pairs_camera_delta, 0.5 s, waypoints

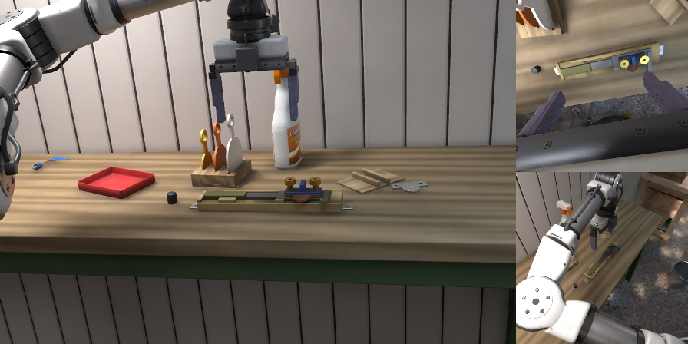R -2 -95 942, 8 93 35, 98 -1 -20, 110. Base. Camera 401, -9 -93 -35

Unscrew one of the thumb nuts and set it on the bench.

position x=+69 y=+2 z=-17 rotation rx=+4.0 ry=+43.1 rz=+15.8 | base forward=+0 left=+0 turn_left=+0.0
